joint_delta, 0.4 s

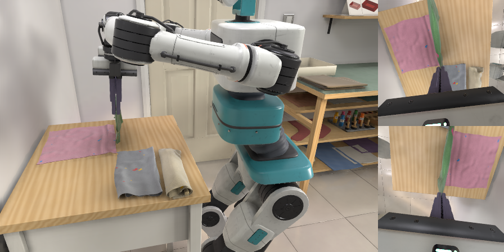R joints 91 47 -78 99 -91 99 -48, 493 -237 946, 8 1 -100, 99 15 8, 2. L joints 103 9 -93 86 99 -90 -5, 460 -14 946, 8 1 -100, -99 -14 -8, 2. Torso joints 304. Base. Camera 292 841 1270, -7 -91 -41, -100 8 0

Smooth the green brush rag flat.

R480539478565466439523498 L486505478553454531547498 T501
